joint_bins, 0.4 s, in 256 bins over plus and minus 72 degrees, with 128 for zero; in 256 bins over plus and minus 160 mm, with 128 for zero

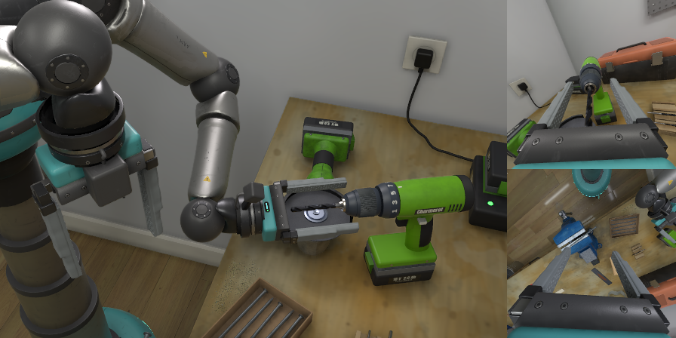R joints 111 12 -90 82 -70 97 -108, 400 34 407, 0 0 -100, 0 100 0, 80. L joints 5 46 -43 106 -51 -104 -90, 370 415 194, 47 88 0, 86 -46 -22, 72. Torso joints 367. Camera 774 -68 859, -58 43 -69, 59 81 1

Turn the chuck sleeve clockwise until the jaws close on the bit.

128 128 128 128 128 128 128 255 113 106 138 140 100 127 108 231 128
